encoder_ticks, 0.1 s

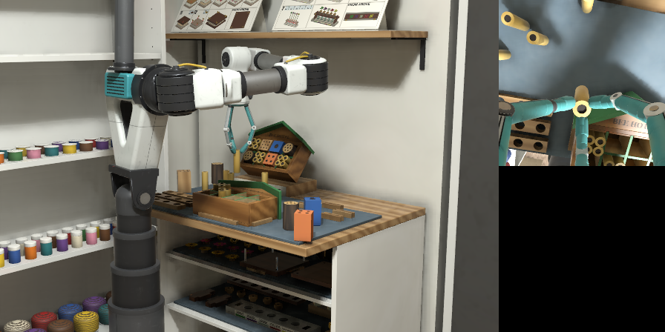R joints 97 17 -85 100 -85 95 4, 418 73 1024, 1 1 -100, -17 -99 -1, 17, tips 0 -15 199, 13 8 199, -12 7 199. Torso joints 356. Base. Camera -899 -1743 1370, 59 79 -18, 80 -60 0
3150,2238,1084,3188,1078,3133,2090,17,0,-15,199,13,8,199,-12,7,199,356,0,0,2048

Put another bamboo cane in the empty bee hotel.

3148,2304,1096,3343,1102,3138,2181,2,0,-5,196,-1,0,194,2,-1,194,356,0,0,2048
